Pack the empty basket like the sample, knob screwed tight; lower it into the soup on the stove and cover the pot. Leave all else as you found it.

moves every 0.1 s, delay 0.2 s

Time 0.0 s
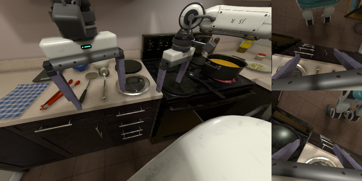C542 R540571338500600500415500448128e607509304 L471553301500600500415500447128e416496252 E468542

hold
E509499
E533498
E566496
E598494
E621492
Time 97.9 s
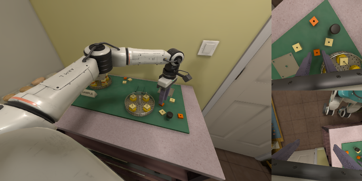C539 R604544259500600500415500553128e610496187 L539602348500600500431500428038e466529331 E532539

L500513500
hold
L500501500
hold
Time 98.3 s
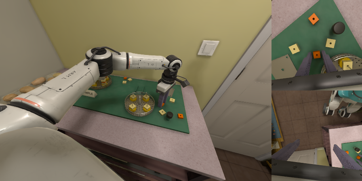C539 R604544259500600500415500553128e610496187 L540607348500600500431500428038e466531331 E532539

hold
L500500500500500501483
hold
L500500500500500500500
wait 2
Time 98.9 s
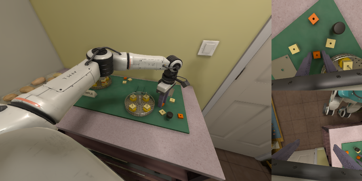C539 R604544259500600500415500553128e610496187 L539607348499600500431500428038e467531331 E532539

hold
L500495500
L500488500500500500495
L498476501
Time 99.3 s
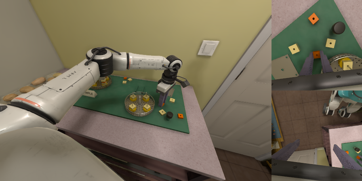C539 R604544259500600500415500553128e610496187 L539607348500600500431500428024e467531331 E532539

L494463502
L485461506500501500500
L472469512500503500500e475483503
L462479516499503500500e467488504
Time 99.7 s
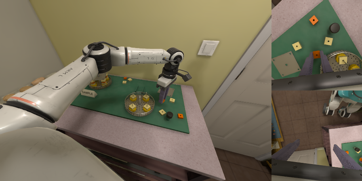C539 R604544259500600500415500553128e610496187 L538597348500600501431500428024e465527331 E532539

L458487518499503500500e464494504
L463493516499503501500
L473496511500502501500
L485498506
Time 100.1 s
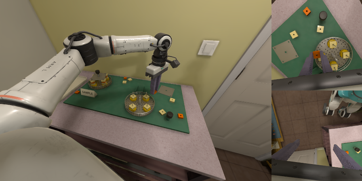C539 R604544259500600500415500553128e610496187 L523586355501600500428501431024e451521333 E532539

L494499502500501500500
hold
hold
hold
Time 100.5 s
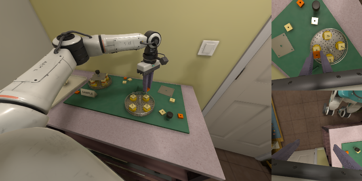C539 R604544259500600500415500553128e610496187 L515585358500600500426500432024e444521333 E532539

L500505501
L500510501
L500513501
L501514500
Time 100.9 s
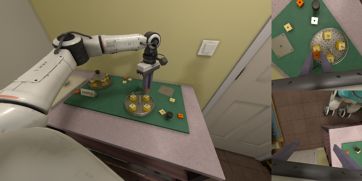C539 R604544259500600500415500553128e610496187 L515587358500600500426500432024e445522333 E532539

L501519500
L500525500
L500527500
L500522500
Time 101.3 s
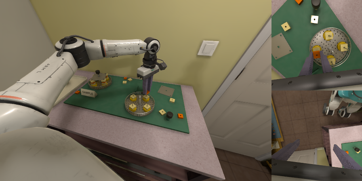C538 R605544259500600500415500553128e611496187 L516593359500600501426501432024e445525334 E532539

L500515500
hold
hold
hold
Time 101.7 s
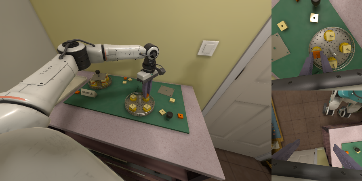C539 R605544259500600500415500553128e611496187 L516597359500600500426500432024e445527334 E532539

L500509500
L500512500
L500514500
L500514500
L500509500
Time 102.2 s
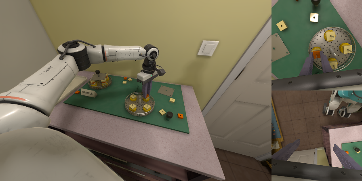C539 R605544259500600500415500553128e611496187 L516598359500600500426501432024e445527335 E532539

L500504500
L500503500
hold
hold
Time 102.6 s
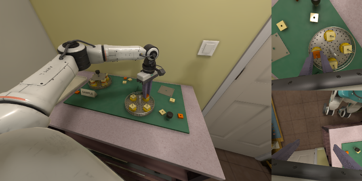C539 R605544259500600500415500553128e611496187 L516598358500600500426500432024e444527334 E532539

L500503500500500500513
hold
hold
hold
L501494500
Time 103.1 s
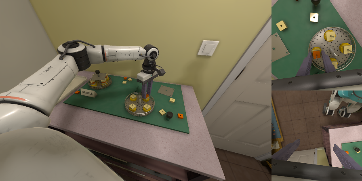C539 R604544259500600500415500553128e610496187 L516599358500600500426500432037e444527334 E532539

L502485499500499500500
L511480492500496500500
L525481482500490500500
L535486475500486500500e530488496
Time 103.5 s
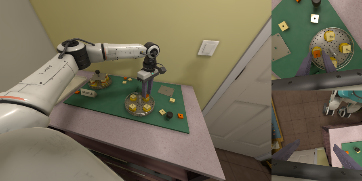C539 R605544259500600500415500553128e610496187 L516595358500600500427500431037e445526334 E532539

L541493471500485500500
L542499470500484500500
L542500469499483500500
L542500469500483500500
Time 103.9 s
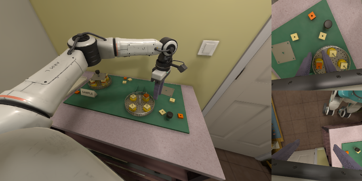C539 R604544259500600500415500553128e610496187 L532590346500600500443500418037e456522332 E532539

L543500469500484499500
L541506471500485499500
L537514473500486500500
L527520480500489500500
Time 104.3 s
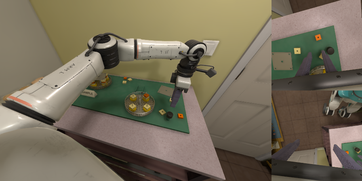C539 R604544259500600500415500553128e610496187 L553590331500600500468500405037e478522325 E532539

L514522490500494499500
L505517497
hold
hold
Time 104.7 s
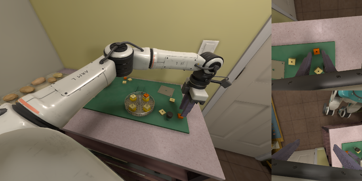C539 R604544259500600500415500553128e610496187 L560599325500600500479499402037e486526321 E532539

L500500501
hold
L499505501
L499512500
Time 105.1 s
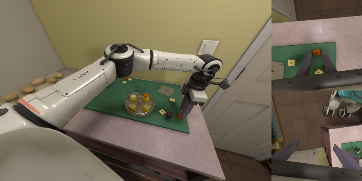C539 R604544259500600500415500553128e610496187 L561599325500600500479500402037e486526321 E532539

L499517500501500500500
L500517500
L500513500
L500506500
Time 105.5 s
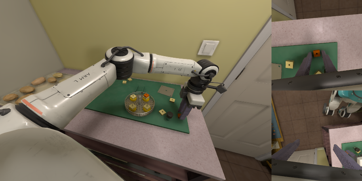C539 R604544259500600500415500553128e610496187 L560605325500600501479501402037e486529322 E532539

hold
L500500500
hold
L500500500500500500484
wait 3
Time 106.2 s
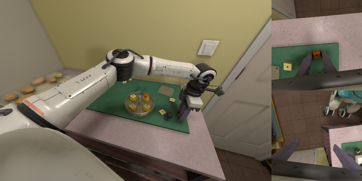C539 R604544259500600500415500553128e610496187 L560607325500600501479501402037e486530322 E532539

hold
hold
L500496500500500500495
L500488500
L498476501
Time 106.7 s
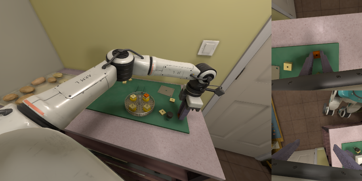C539 R604544259500600500415500553128e610496187 L560607325500600501479501402024e486530322 E532539

L494464502
L484463504499498500500e484477505
L470471507499496500500
L460481510500496501500
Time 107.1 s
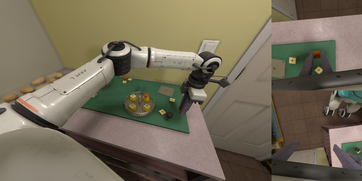C539 R604544259500600500415500553128e610496187 L557593326500600500480501402024e481522323 E532539

L455490511500495501500
L454495512499495501500
L453496512499495501500
L453496512499495501500
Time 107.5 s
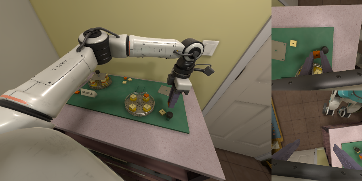C539 R604544259500600500415500553128e610496187 L538587331500600501487501401024e463518330 E532539

L454496512500495500500
L461496510500496500500
L473498506499497501500
L485499503
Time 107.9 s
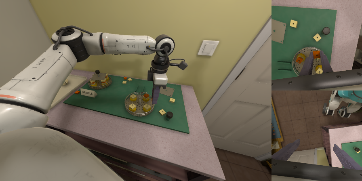C539 R605544259500600500415500553128e611496187 L519585336501600500494500400024e443518332 E532539

L494500502500499501500
L499500501
hold
hold
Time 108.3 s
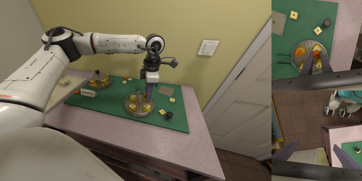C539 R604544259500600500415500553128e610496187 L515585337500600500496500400024e440518332 E532539

L500505500e499497499
L500510499
L500512499
L500514500
L500516500
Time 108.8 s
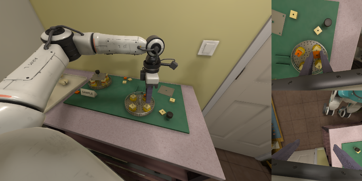C539 R604544259500600500415500553128e610496187 L515588337500600500496500400024e440518332 E532539

L500520500
L500527500
L500530500
L500527499
